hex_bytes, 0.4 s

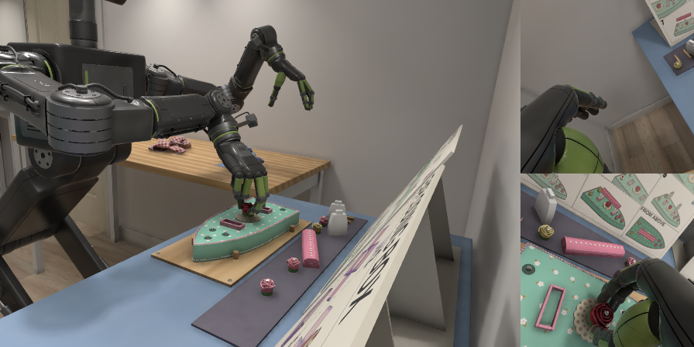R -12 255 735, 0 100 1, 72 1 -69, 23, tips 16 28 124, 24 66 125, 6 64 125, -10 43 56, -22 42 51. L 92 59 1130, 0 100 0, -92 0 39, 96, tips 15 12 123, 21 -106 124, 4 -106 125, -13 -107 122, -28 -104 102. Base. Camera 1104, 1 24 97, 100 -6 0

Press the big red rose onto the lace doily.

7FF7F487E800800800EB580181A7F38008008008008008008008008008008008007FE8057FE800800800000800800800800800800800800800800800800800800800800800800
